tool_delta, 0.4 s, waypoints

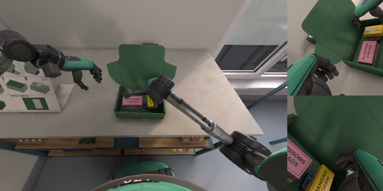R 56 417 312, 15 99 7, -7 -6 100, 85, tips 15 -3 124, 21 97 125, 4 97 125, -12 97 122, -28 97 105. L -207 328 305, -1 100 0, -66 -1 -75, 41, tips 15 -18 124, 21 -75 126, 4 -75 125, -13 -76 122, -28 -78 110. Base. Head -6 46. Camera 1283, 1 80 60, 100 -1 0

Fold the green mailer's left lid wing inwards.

R489501466499504496477t500513500i500488500m500487500r500489500l500485504 L500500500500500500499t500500500i500500500m500500500r500500500l500500500 B500500500 E501500
